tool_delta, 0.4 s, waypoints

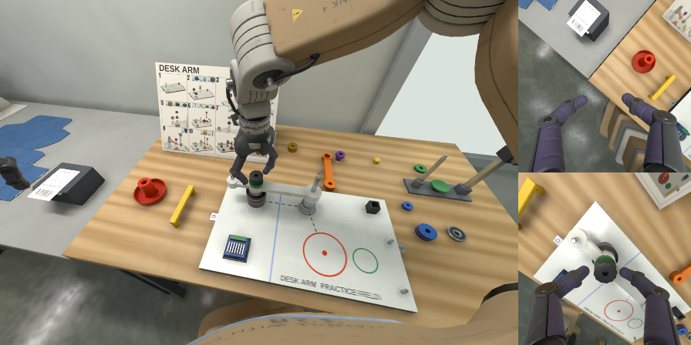R -8 369 315, 0 100 0, 84 0 54, 45, tips 0 -31 146, 0 30 147. L -419 245 171, -16 95 25, 84 0 54, 52, tips 0 34 146, 0 -34 146. Base. Head -13 49. Camera 1322, 0 75 66, 100 0 0

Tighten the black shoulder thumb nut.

R500499499500500425486t500507500i500491500 L500500500500500500501t500501500i500500500 B500500500
